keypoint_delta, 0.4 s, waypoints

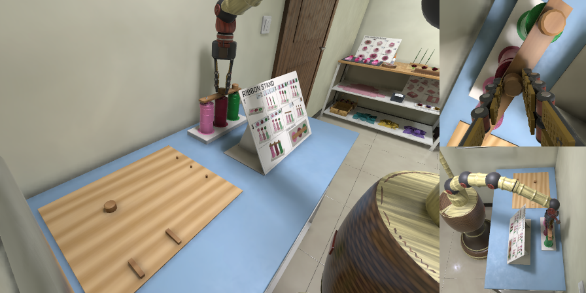R 25 285 882, 0 100 0, 99 0 -14, 28. Base. Camera 1262, 3 55 83, 100 -5 0

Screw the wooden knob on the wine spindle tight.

R501500500529500527467500471 B500501500
